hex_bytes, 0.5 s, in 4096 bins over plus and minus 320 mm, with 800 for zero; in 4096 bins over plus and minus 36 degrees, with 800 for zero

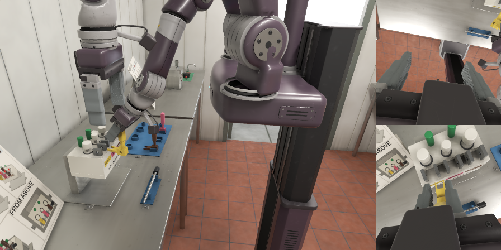R -223 375 699, -57 79 22, 33 -2 94, 25. L -158 197 478, 0 100 1, 12 -1 99, 94. Base. Camera 624, 1 44 90, 100 -2 0

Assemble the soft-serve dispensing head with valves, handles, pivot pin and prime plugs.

82E7CA8137537E18FBFFF800800800800800800000800800800
